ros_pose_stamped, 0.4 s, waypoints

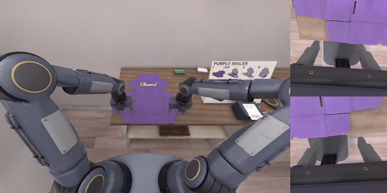R 398 -184 910, 0 5 -100, 0 -100 -5, 75. L 407 122 905, 0 -6 -100, 0 -100 6, 75. Base. Head 0 52. Camera 48 -1 1511, 61 0 -79, 0 -100 0
right_pose: {position: {x: 0.3975, y: -0.1845, z: 0.9099}, orientation: {x: -1.000, y: -0.001, z: 0.002, w: 0.027}}
right_gripper: {position: 0.0750}
left_pose: {position: {x: 0.4067, y: 0.1218, z: 0.9052}, orientation: {x: 1.000, y: 0.000, z: -0.001, w: 0.029}}
left_gripper: {position: 0.0750}
base: {forward: 0.0000, left: 0.0000, turn_left: 0.000}
head: {pan: 0.000, tilt: 0.908}

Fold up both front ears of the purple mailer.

right_pose: {position: {x: 0.4063, y: -0.1763, z: 0.9055}, orientation: {x: -1.000, y: 0.001, z: -0.002, w: 0.029}}
left_pose: {position: {x: 0.4061, y: 0.1219, z: 0.9055}, orientation: {x: 1.000, y: 0.000, z: -0.002, w: 0.029}}
base: {forward: -0.0001, left: 0.0000, turn_left: 0.000}
head: {pan: -0.002, tilt: 0.908}
